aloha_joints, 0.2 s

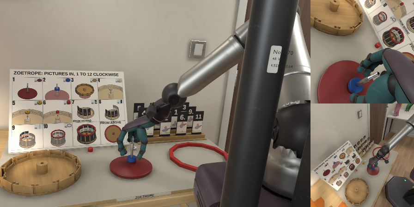R joints 9 51 50 111 -66 8 21, 420 318 65, -8 4 -100, 44 90 0, 41, tips 15 19 124, 24 75 125, 6 75 125, -10 40 66, -21 39 60. Torso joints 698. Base. Camera -407 314 460, 96 -7 -26, -5 -100 8
[0.154, 0.889, 0.869, 1.945, -1.147, 0.147, 0.358, 0.43, 0.015, 0.019, 0.124, 0.024, 0.075, 0.125, 0.006, 0.075, 0.125, -0.010, 0.040, 0.066, -0.021, 0.039, 0.060, 0.698, 0.000, 0.000, 0.000]

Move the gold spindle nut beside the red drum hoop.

[0.252, 0.880, 1.020, 1.948, -1.079, 0.261, 0.285, 0.43, 0.015, 0.019, 0.124, 0.024, 0.075, 0.125, 0.006, 0.076, 0.124, -0.010, 0.040, 0.066, -0.021, 0.040, 0.059, 0.698, 0.000, 0.000, 0.000]
